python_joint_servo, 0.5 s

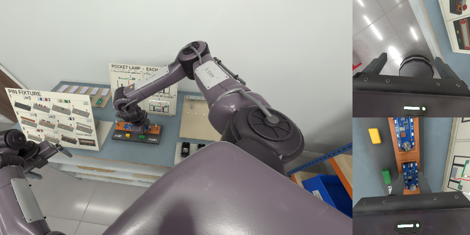R joints 88 40 -115 93 -71 -20 111, 509 -265 59, 17 -26 -95, 52 -79 31, 30. L joints 39 -8 1 63 -30 -104 33, 621 128 107, 0 0 -100, 0 -100 0, 110. Torso joints 777. Base. Head -49 52. Camera 105 -58 681, 40 -47 -79, -76 -65 0
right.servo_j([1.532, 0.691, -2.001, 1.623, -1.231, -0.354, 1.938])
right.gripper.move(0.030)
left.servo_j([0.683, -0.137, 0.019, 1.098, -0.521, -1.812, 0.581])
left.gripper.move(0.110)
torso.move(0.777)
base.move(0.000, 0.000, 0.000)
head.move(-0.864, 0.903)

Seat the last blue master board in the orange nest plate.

right.servo_j([1.538, 0.692, -1.997, 1.625, -1.240, -0.351, 1.940])
right.gripper.move(0.000)
